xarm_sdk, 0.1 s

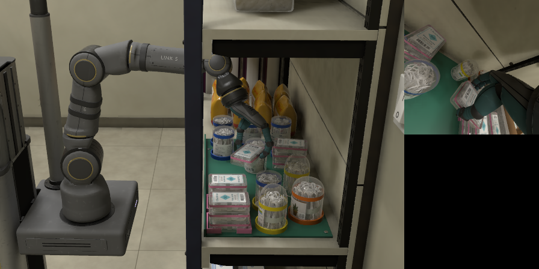R 495 -115 96, -9 -15 -98, 86 -51 0, 49, tips 13 9 105, 18 71 105, 3 71 105. Base. Camera 399 -1247 631, -2 92 -40, 100 2 0
arm.set_servo_cartesian([495.0, -114.7, 96.2, 179.9, 10.3, 59.6])
arm.set_gripper_position(520)
arm.move_thumb(13.0, 8.8, 104.7)
arm.move_index(17.9, 70.6, 105.4)
arm.move_middle(3.4, 70.9, 105.1)
base.move(0.0, 0.0, 0.0)

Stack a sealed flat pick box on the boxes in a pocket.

arm.set_servo_cartesian([485.6, -131.2, 105.1, 179.6, 10.7, 48.0])
arm.set_gripper_position(366)
arm.move_thumb(13.8, 23.1, 103.5)
arm.move_index(17.7, 62.5, 104.6)
arm.move_middle(3.4, 65.0, 104.4)
